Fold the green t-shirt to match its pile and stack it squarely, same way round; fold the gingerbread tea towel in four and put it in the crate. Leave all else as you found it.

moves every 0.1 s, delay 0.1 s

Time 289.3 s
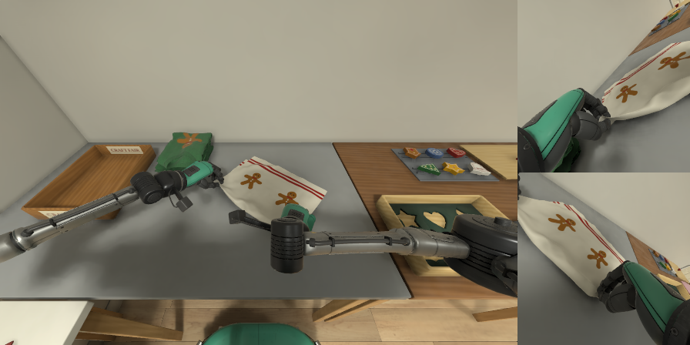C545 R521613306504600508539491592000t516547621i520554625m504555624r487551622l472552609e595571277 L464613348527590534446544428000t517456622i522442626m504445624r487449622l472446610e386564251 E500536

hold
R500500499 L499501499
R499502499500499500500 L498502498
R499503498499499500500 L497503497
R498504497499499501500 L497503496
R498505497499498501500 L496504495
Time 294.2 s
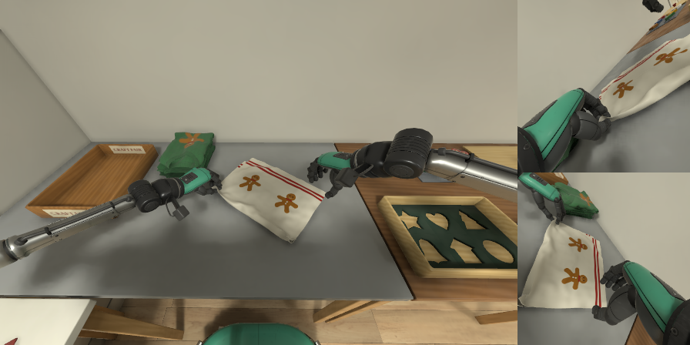C545 R544592327498600505452495588045t515517624i521576625m504577625r487577622l472579610e625545253 L464617345527590534444543429000t517456622i522442626m504445624r487449622l472446610e385564249 E500536

L518499503500503500500 B501504514
L521499503500503500500 B500504517
L523499503500504500500 B500505519
L525499503501504500500 B501506521
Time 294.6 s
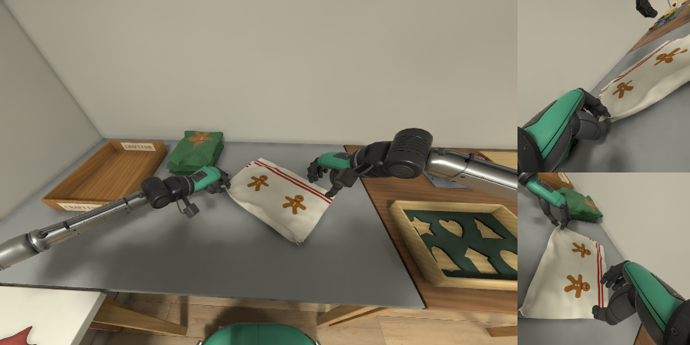C545 R544592327498600505452495588045t515517624i521576625m504577625r487577622l472579610e625545253 L473617347529590532441543432000t517456622i522442626m504445624r487449622l472446610e389567254 E500536

L527499503501504500500 B501507522
L527500503500505500500 B501506523
L528500502500505500500e514503517 B501506523
L530499501500505500500 B500507524
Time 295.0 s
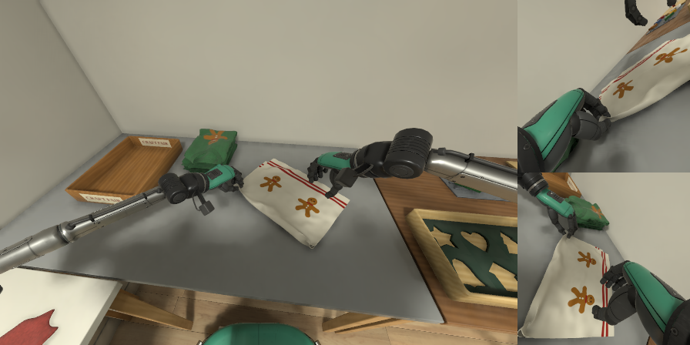C545 R544592327498600505452495588045t515517624i521576625m504577625r487577622l472579610e625545253 L484617348531590531436544436000t517456622i522442626m504445624r487449622l472446610e395570261 E500536

L529499501500505500500 B500507523
L527499500500504500500 B501506523
L525500500500504500500 B501506522
L524500501500504500500 B500506520
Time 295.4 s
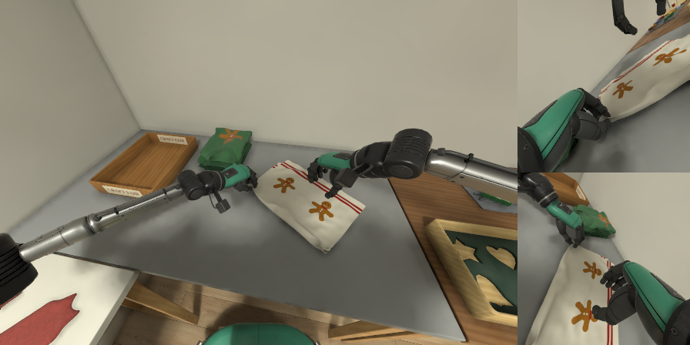C545 R544592328498600505452495588045t515517624i521576625m504577625r487577622l472579610e625545253 L496617348533590528432543440000t517456622i522442626m504445624r487449622l472446610e401572267 E500536

L522499500500504500500 B500505517
L519499498500503500500 B501504515
L516499499501502500500 B501503513
L512500500500502500500 B500503511
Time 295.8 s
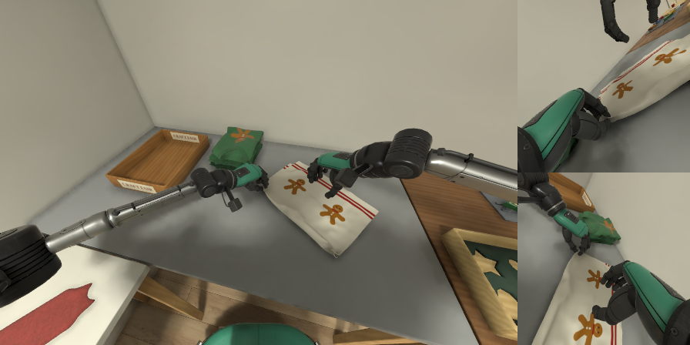C545 R544592328498600505452495588045t515517624i521576625m504577625r487577622l472579610e625545253 L504617349534590527430543444000t517456622i522442626m504445624r487449622l472446610e406573270 E500536

L509500500 B500502508
L504499499
hold
hold
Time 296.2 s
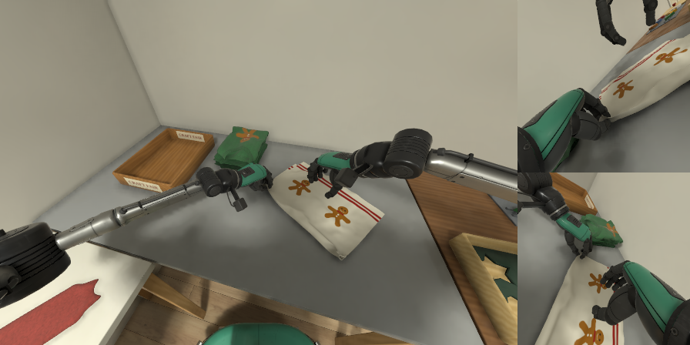C545 R544592328498600505452495588045t515517624i521576625m504577625r487577622l472579610e625545253 L507617348534590526429543444000t517456622i522442626m504445624r487449622l472446610e407574271 E500536

hold
hold
R500500503t500501500
R500501507499499500500r500499500
R500502512498498499500i500499500
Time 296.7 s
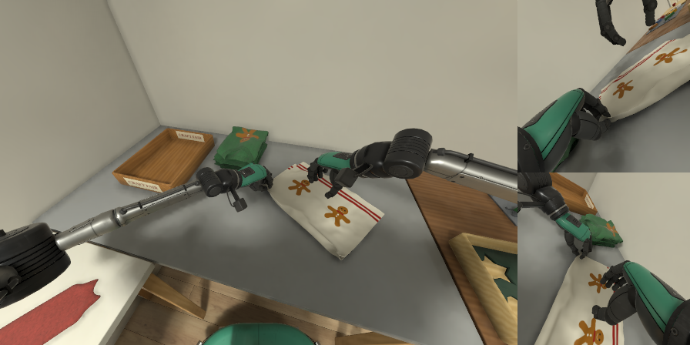C545 R544592328498600505452495588045t515517624i521576625m504577625r487577622l472579610e625545254 L506617348534590527429543444000t517456622i522442626m504445624r487449622l472446610e407574271 E500536

R500503517498498499500l501499500
R501504522498497499500t501505500i500497500m500498500
R501505526498496499500t500500501i501500500m500499500
R500506529497496498500t500504500i500498500m500499500
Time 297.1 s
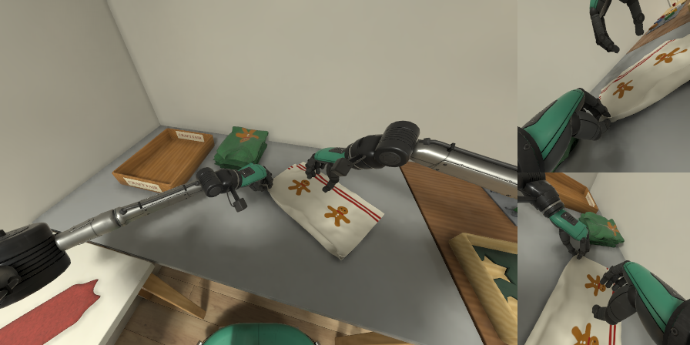C545 R544594336500600501449499586041t515520624i521575625m504576625r487576622l473578610e621548260 L506617348534590527429543444000t517456622i522442626m504445624r487449622l472446610e407574271 E500536

R500507530497496498500t500499500i500501500r500499500
R500507530498496498500i499500500
R500507530498497498500t500499500i500500501m500499500l500499500
R499508527498497499500i500499500
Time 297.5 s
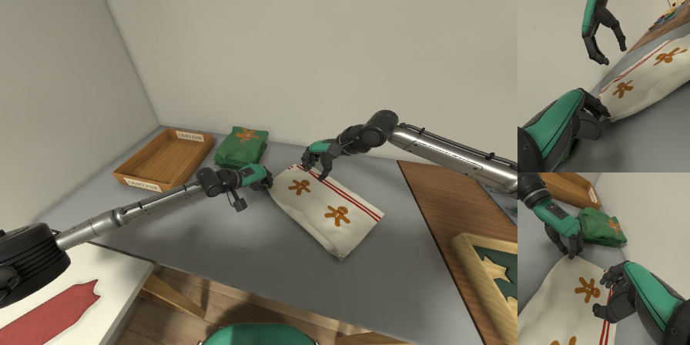C545 R544597348503600497444504583041t515519624i521575625m504575625r487576622l473578610e614550270 L506617348534590527429543444000t517456622i522442626m504445624r487449622l472446610e407574271 E500536

R499509525498497499500
R498510524498498499500
R497511524498498498500e482501518
R496514525499497498500
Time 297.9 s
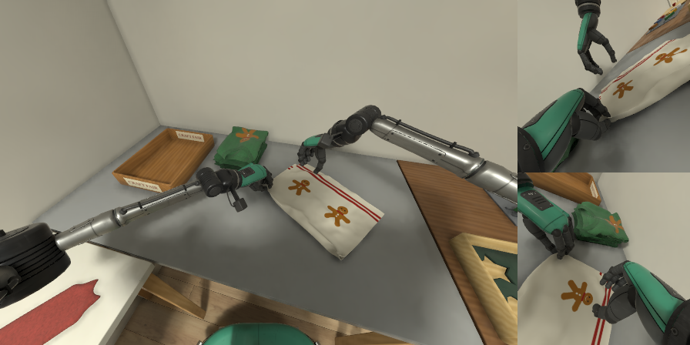C545 R543601359504600493441508580040t515519624i521574625m504574625r487576622l473577610e606552278 L506617348534590527429543444000t517456622i522442626m504445624r487449622l472446610e407574271 E500536

R496517526499497499500
R495519525499498499500
R495519524499498499500
R495517521499498498500
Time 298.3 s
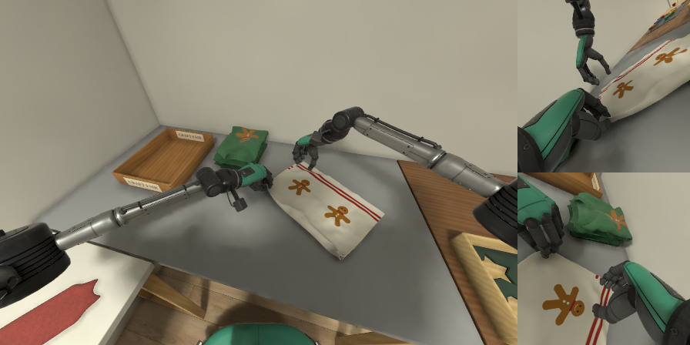C545 R542608369507599490438512577040t515519624i521574625m504574625r487576622l473577610e596554285 L506617348534590527429543444000t517456622i522442626m504445624r487449622l472446610e407574271 E500536

R495515517
R496511513500499499500
R498508508
R499503504
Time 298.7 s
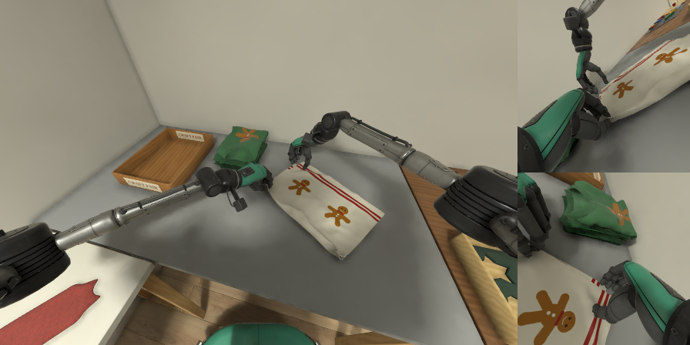C545 R540614376509599489436514576040t515519624i521574625m504574625r487576622l473577610e588556289 L506617348534590527429543444000t517456622i522442626m504445624r487449622l472446610e407574271 E500536

R500501501
hold
hold
R500501499 Lt500486494i499512496m500503499
R500503499 Lt500490497i499509497m500501500
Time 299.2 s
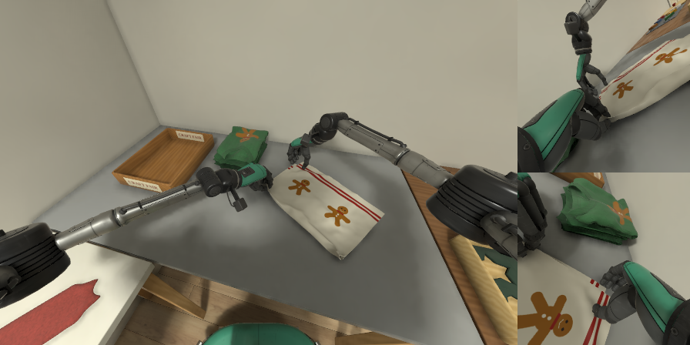C545 R540615377509599489436514576040t515519624i521574625m504574625r487576622l473577610e587556289 L506617348534590526429543444000t517456622i522442626m504445624r487449622l472446610e407574271 E500536

R500505498 Lt499494498i499508498
R499507498 Lt499495499i499507498
R499506498 Lt499497499i499507498m500501500r500501500l500501500
R500504498 Lt499498499i499506498
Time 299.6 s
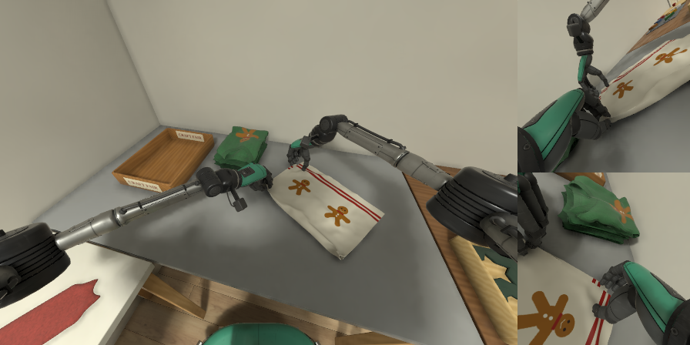C545 R540617376509599489436514576040t515519624i521574625m504574625r487576622l473577610e587557289 L506617348534590526429543444000t516457623i522442626m504445625r487449622l472446610e407574271 E500536

R500502499 Li499505498
Lt499498499
Ri500501500 Lt499498500i500504499m500499500
Lt500499500
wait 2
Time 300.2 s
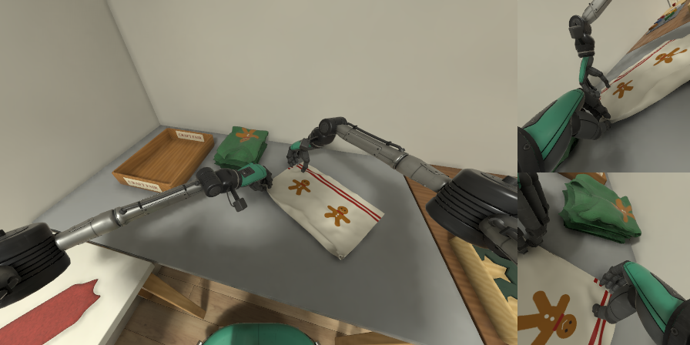C545 R540618376509599490436514576040t515519624i521574625m504574625r487576622l473577610e587557288 L506617348534590527429543444000t516458624i521444626m504445625r487450622l472447610e407574271 E500536

L499500499
L498500499
Ri501502500 L497499498
L497499497
Ri501502501m499501500 L496500497
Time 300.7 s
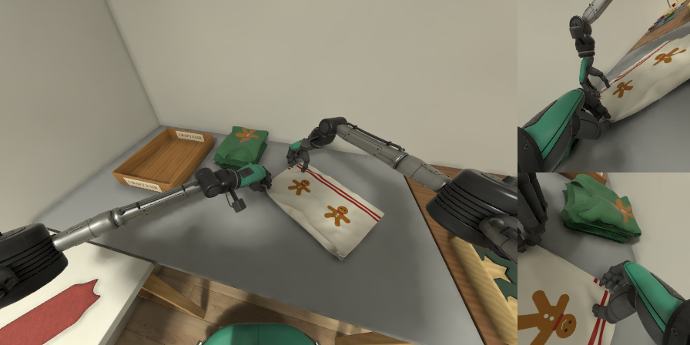C545 R540618376509599490436514576040t515519624i521574625m504574625r487576622l473577610e588557288 L505617347534590527429543444000t516459624i521444626m504444625r487450622l472447610e406573270 E500536

L495500497
L495500497
Ri500501500 L496500497
Rm501500500 L496500497
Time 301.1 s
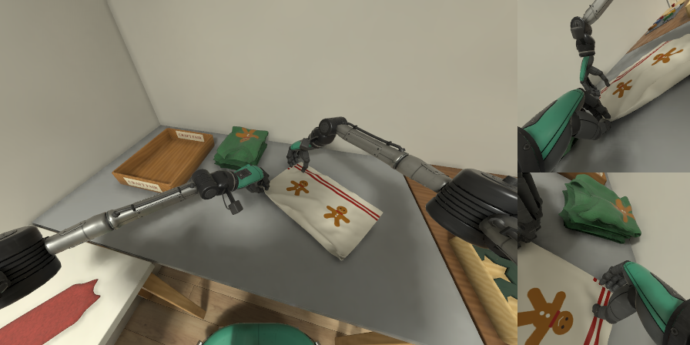C545 R540618376509599490436514576040t515519624i522574626m503575625r487576622l473577610e588557288 L504617346534590527429543444000t516459624i521444626m504444625r487450622l472447610e404573269 E500536

L497499497
L498499498
L499500499
hold
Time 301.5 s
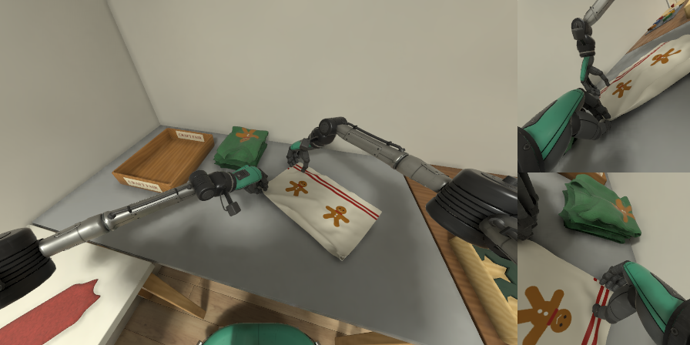C545 R540618376509599490436514576040t515519624i521574625m504575625r487576622l473577610e588557288 L503617345534590527429543444000t516459624i521444626m504444625r487450622l472447610e403573268 E500536

Ri499501500
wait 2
Ri500502500m500499500 L499500499
L498500499
L497500498
L497499498
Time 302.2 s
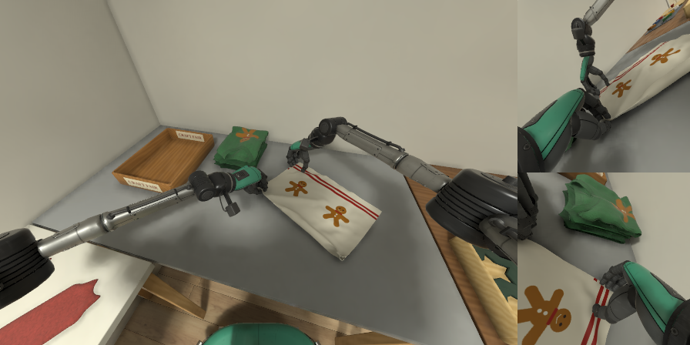C545 R540618376509599489436514576040t515519624i521574625m504574625r487576622l473577610e588557288 L502617345534590527429543444000t516459624i521444626m504444625r487450622l472447610e403573268 E500536

L496499497
Ri500501501 L495500497
Rm499500500 L494500497
L495500496
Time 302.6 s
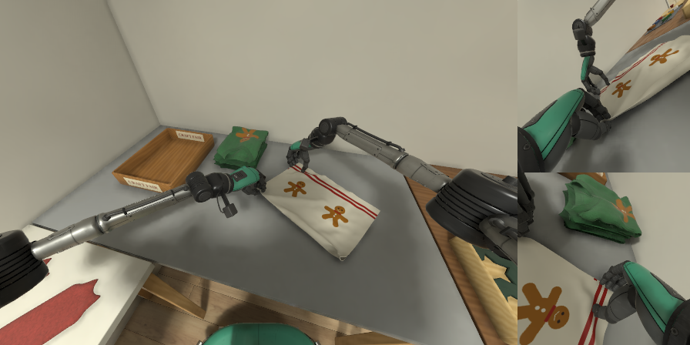C545 R539618376509599489436514576040t515519624i521574625m504574625r487576622l473577610e588557288 L500617344534590527429543444001t515459624i521444626m504443625r487450622l472447610e401572267 E500536

L495500496
L496500497
Rm501500500 L497499498
Ri499502500 L498500499
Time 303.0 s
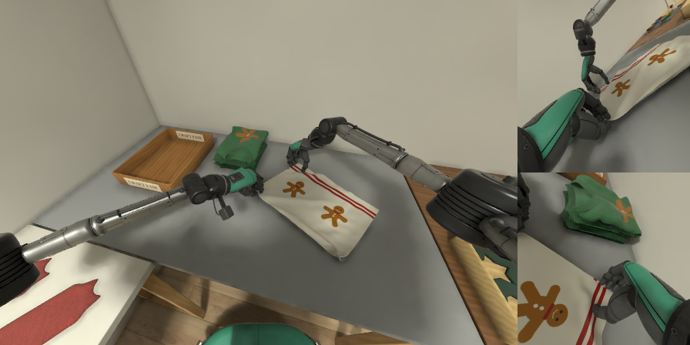C545 R539618376509599490436514576040t515519624i521574626m503574625r487576622l473577610e588557288 L499617343534590527429543444001t515459624i521443626m504443625r487450622l472447610e399572265 E500536

hold
L499500500
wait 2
R501499500 L498499499t500499500i499503499m500501500r500499500
R501496500 L497498498499500501500t500501500i500502499m501500500r500497500l500497500
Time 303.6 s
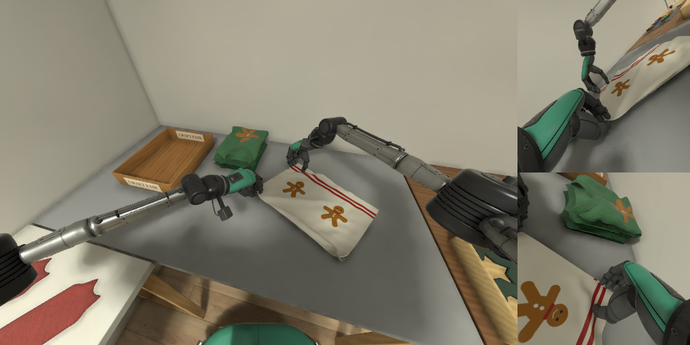C545 R539618376509599489436514576040t515519624i521574626m504574625r487576622l473577610e588557288 L498617342534590526429543444001t515459624i521443626m504444625r487450622l472447610e399571265 E500536

R501492501i500502500 L496497497499500502500t500509500i500494499m500494500r501492500l500492500
R500488500t500499500m500501500l500501500 L496496497499500502500t500505500i500497500m500498500r500494500l500495500
R502484499i501499500 L496494497498499503500t500508500i500493500m500494500r500491500l500494500
R504482497501499501500t500498500i501500500m500502500r500501500 L495491497497497503500t500504500i500497500m500498500r500495500l501494500
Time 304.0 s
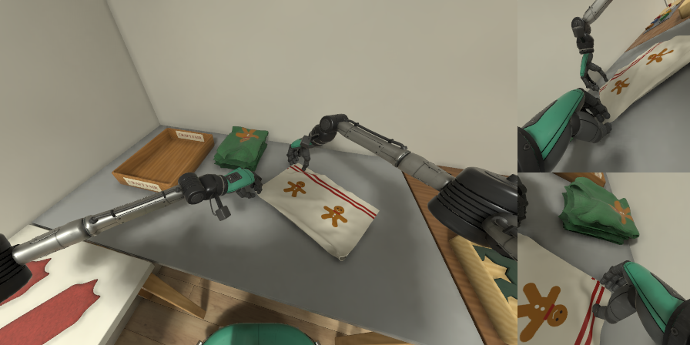C545 R540614376509599489436514576041t515519624i521576626m504574625r487576622l473578610e589556288 L497616341532591525428541443008t515464624i521441625m504441625r488443622l472441610e398570265 E500536

R507479495502497502500e515491494 L495488496497495504500t500509500i500492500m500493500r500491500l501492500
R510477493503496502500i500501500m500502500r500502500l500501500 L495487496496494505500t500503500i500497500m500498500r500497500l500495500
R511477492503496503500t500499500 L496485495496493505500t500507500i500493500m500493500r500493500l500492500
R512481491503496503500t500499500i500501500l500502500 L497485494496491505500t500503500i500498500m500497500r500497500l500496500
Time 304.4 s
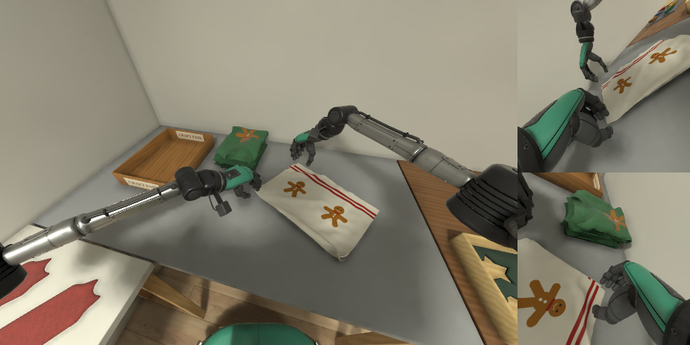C545 R543606374507600493433510573044t515518624i521576626m504577625r487577622l473578610e596553285 L494611340525594522430533436021t515471624i521435625m504435625r488435622l473433610e397570264 E500536

R515485489502496502500t500499500 L499487490495489505500t500508500i500493500m500492500r500492500l500492500
R518488486502495502500t500498500i500501500m500501500r500501500 L501487487495488504500t500503500i500498500m500497500r500497500l500497500
R522489483502495502500 L503487482495486504500t500507500i500493500m500494500r500494500l500494500
R525490481502495503500i500502500m500502500r500502500l500501499 L505486479495484504500t500503500i500497500m500498500r500498500l500498500
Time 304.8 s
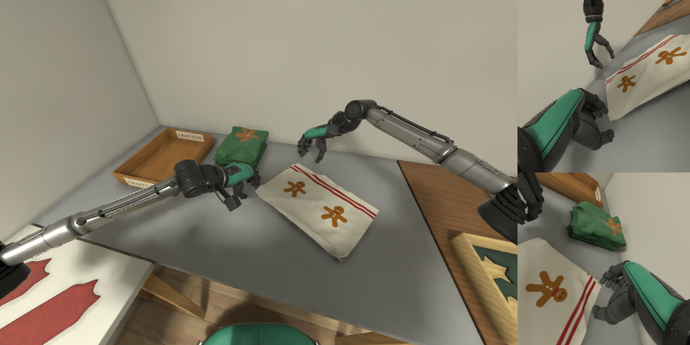C545 R549600369504600497428505569046t515516624i521577626m504578625r487578622l473580610e605552279 L494606335516597519440525424034t515478624i521429625m504428625r487428622l472426610e398571265 E500536

R525491480501495502500m500501500 L506487478495484504500t500506500i500494500m500495500r500495500l500495499
R523493482501495502500t500499500m500501500l500502500 L506489479496485503500t500502500i500498500m500498500r500497500l500497499
R518494486501496501500 L504492484497488503500t500505500i500496500m500495500r500495500l500495500
R512497490500498501500 L503495489497492502500
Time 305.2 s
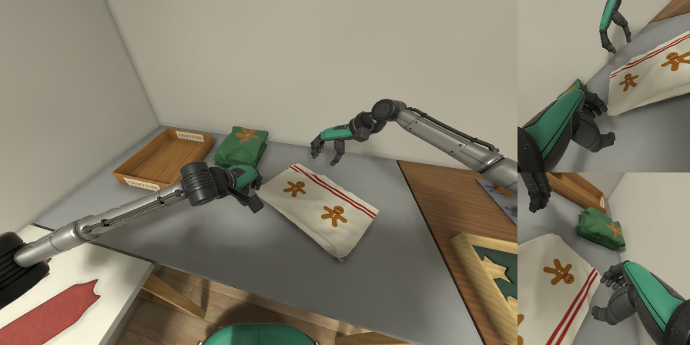C545 R559596362501600500423501564049t515515624i521579626m504579625r487579622l472582609e613551271 L496601327508598516458518411044t515483624i521424625m504424625r487423622l472421609e403574268 E500536

R506498495 L502497494498496501500
hold
hold
hold
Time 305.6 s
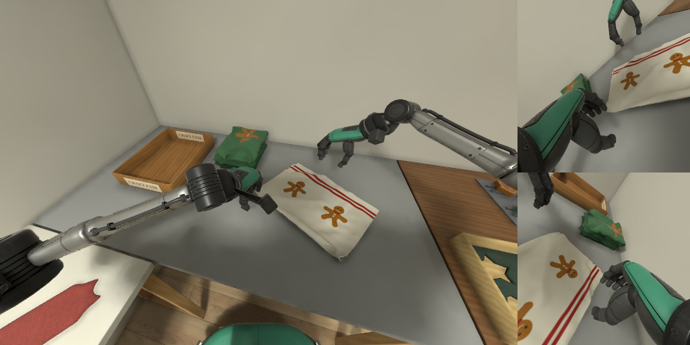C545 R562596360500600500423500563049t514515624i521579626m504579625r487579622l473582609e614551269 L496600324506599514463516408050t515486624i521421625m504421625r487420622l472418609e405574268 E500536

R500500500500499500500t501499500m500501500r500501500 L502500500500499500500i500499500
R500501499i500501500 L504500499500497500500m500499500r500499500l500499500
R501502498500499501500 L507501499499494500500
R502503497500499501500t500499500l500501500 L510501498498492500500t500501500i500499500
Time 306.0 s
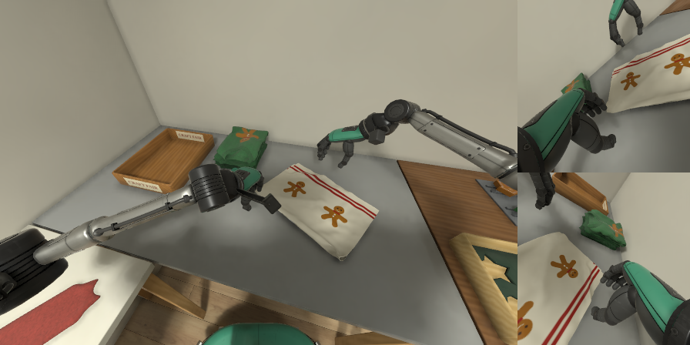C545 R562596359500600500422500562051t515514624i521580626m504580625r487580622l473582609e614552269 L498600324506599514467515407051t515486624i521421625m504420625r487420622l472417609e407576270 E500536

R503504496500498501500 L513501497498489500500
R503504495499498501500i500501500m500501500r500501500 L515501497498487500500r500499500
R503505495499498501500t500499500 L517501498498486500500
R502505495499498501500l500501500 L518501498498485500500i500499500m500499500l500499500
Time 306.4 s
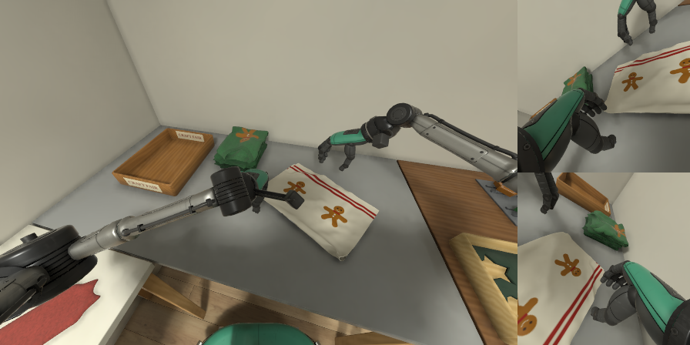C545 R563598358498600499420499560052t515513624i521580626m504581625r487581622l472583609e615552268 L504600323504599512485512402052t515487624i521420625m504420625r487419622l472417609e418579274 E500536

R502506495499498502500 L519502497498484500500
R503506495500498502500t500499500i500501500m500501500r500501500 L519502497498484500500t500501500r500499500
R503506495500498501500 L519502497498485500500
R502507495499498501500 L518501498498486500500i500499500m500499500
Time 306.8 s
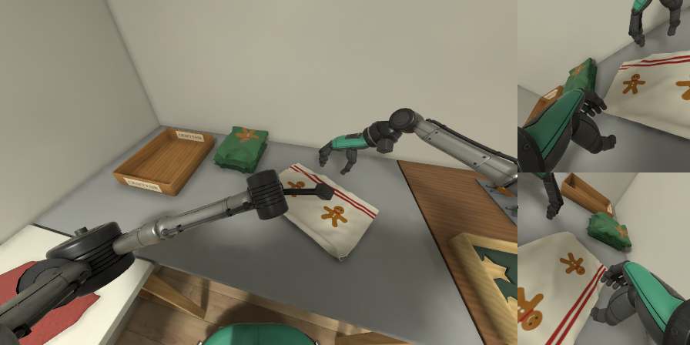C545 R564601356496600498418498558054t515512624i522581626m504581625r487582622l472584609e616553266 L511601322502600510507509401053t515487624i521419625m504419625r487418622l472416609e432582278 E500536

R500507496499498501500 L517502498498487499500e529500505
R500506497 L515503499498489499500
R500506497500499500500 L514504499499490499500
R500508497500499501500 L514505499499490499500
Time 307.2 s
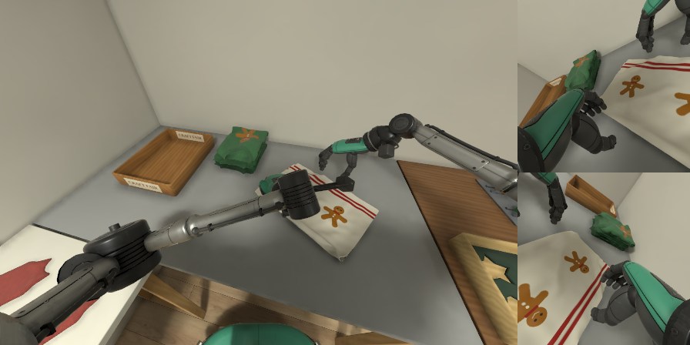C545 R564604354495600497417498556054t515512624i522581626m504582625r487582622l472584609e616554266 L518603322502600507524507403054t515488624i521418625m504418625r487418622l472416609e443583279 E500536

R500508497 L514507500499490499500
R500509498499499500500 L514508500499491499500
R500509498e500499501 L514510500499491499500
R499510498 L514511501499491499500
